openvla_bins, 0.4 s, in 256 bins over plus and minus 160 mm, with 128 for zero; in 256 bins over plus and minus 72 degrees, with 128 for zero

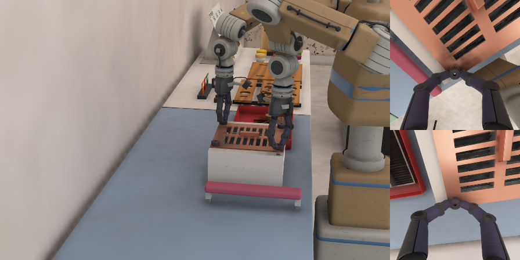R 94 -36 1992, 0 94 34, -37 32 -87, 17, tips 0 -17 145, 0 17 146. L 247 40 1788, 0 94 34, 69 -25 68, 16, tips 0 16 145, 0 -17 145. Base. Camera 1576, 0 -94 -35

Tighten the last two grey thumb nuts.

128 128 128 128 206 156 5 128 124 131 128 134 132 128 128 128 127 206 156 2 128 133 132 128 120 135 128 128 128
